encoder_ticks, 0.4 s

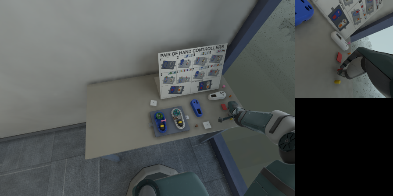R joints -44 49 100 -13 -27, 516 436 27, 31 -8 -95, 42 91 6, 0, tips 15 36 125, 16 56 125, 6 43 69. Torso joints 579. Base. Head 77 60. Camera -45 239 764, 11 48 -87, 98 -22 0
1549,2604,3187,1900,1741,0,15,36,125,16,56,125,6,43,69,579,0,0,2048,2927,2733

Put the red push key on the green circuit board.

1518,2477,3262,1951,1743,0,15,41,124,17,52,124,6,43,69,579,0,0,2048,2927,2733
